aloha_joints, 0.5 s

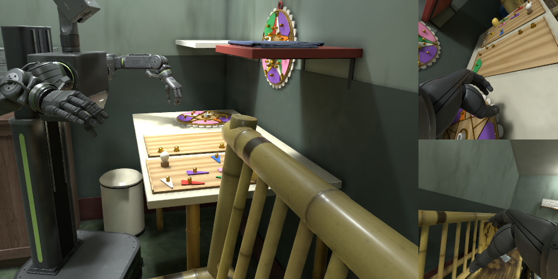R joints 114 125 -96 122 52 -38 61, 389 -576 259, 72 1 -69, 53 -65 54, 81, tips 13 -10 103, 18 89 104, 3 90 105, -11 90 102, -24 88 86. L joints 91 114 -89 132 101 -56 -17, 332 379 128, 0 1 -100, -85 53 0, 30, tips 12 -18 105, 20 -60 105, 5 -61 106, -8 -34 55, -18 -33 50. Torso joints 576. Base. Camera 694 -1237 437, -11 95 -29, 99 12 1
[1.585, 1.995, -1.545, 2.310, 1.755, -0.978, -0.293, 0.38, 0.012, -0.018, 0.105, 0.020, -0.060, 0.105, 0.005, -0.061, 0.106, -0.008, -0.034, 0.055, -0.018, -0.033, 0.050, 1.996, 2.185, -1.679, 2.124, 0.915, -0.656, 1.061, 1.00, 0.013, -0.010, 0.103, 0.018, 0.089, 0.104, 0.003, 0.090, 0.105, -0.011, 0.090, 0.102, -0.024, 0.088, 0.086, 0.576, 0.000, 0.000, 0.000]

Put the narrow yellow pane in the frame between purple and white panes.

[1.562, 2.003, -1.576, 2.399, 1.659, -0.915, -0.162, 0.38, 0.013, -0.017, 0.105, 0.020, -0.060, 0.105, 0.005, -0.061, 0.106, -0.008, -0.034, 0.055, -0.018, -0.033, 0.049, 1.996, 2.185, -1.679, 2.123, 0.917, -0.655, 1.060, 1.00, 0.013, -0.010, 0.103, 0.018, 0.089, 0.104, 0.003, 0.090, 0.105, -0.011, 0.090, 0.102, -0.024, 0.088, 0.086, 0.576, 0.000, 0.000, 0.000]
